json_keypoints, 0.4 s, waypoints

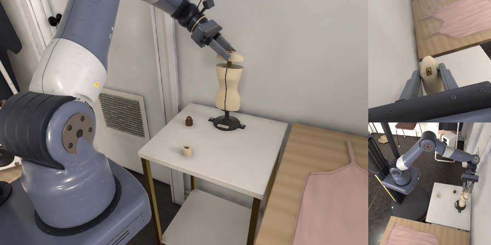R 633 15 266, 15 -78 -61, -98 -20 0, 40. Base. Camera -46 -388 507, 63 57 -54, 64 -76 -5
{"arm": {"points": [614.6, 108.9, 338.5, 662.4, 21.0, 265.7, 603.7, 9.3, 266.0]}, "base": [0.0, 0.0, 0.000]}

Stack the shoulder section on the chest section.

{"arm": {"points": [613.8, 108.6, 313.7, 660.5, 20.5, 240.9, 603.9, 9.2, 241.1]}, "base": [0.0, -0.1, 0.000]}
